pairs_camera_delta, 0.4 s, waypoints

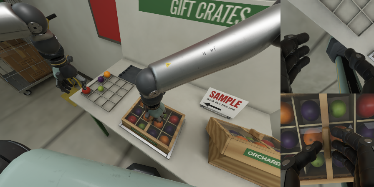R 74 106 553, 16 45 88, 83 42 -37, 15, tips 0 -18 145, 23 15 147, 0 15 147, -23 15 147. L -331 -31 553, -1 63 77, 100 -2 3, 60, tips 0 39 145, 23 -38 147, 0 -38 147, -23 -38 147. Base. Camera 608, 0 -64 -77

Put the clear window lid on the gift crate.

R: position x=+42 y=-36 z=-54 rotation rx=-2.1 ry=-1.1 rz=+0.9 grip=+34 thumb thumb_x=+0 thumb_y=-18 thumb_z=+0 index index_x=+0 index_y=+18 index_z=-1 middle middle_x=+0 middle_y=+18 middle_z=-1 ring ring_x=+0 ring_y=+18 ring_z=+0 | L: position x=+0 y=+0 z=-1 grip=+1 thumb thumb_x=+0 thumb_y=+0 thumb_z=+0 index index_x=+0 index_y=+0 index_z=+0 middle middle_x=+0 middle_y=+0 middle_z=+0 ring ring_x=+0 ring_y=+1 ring_z=+0
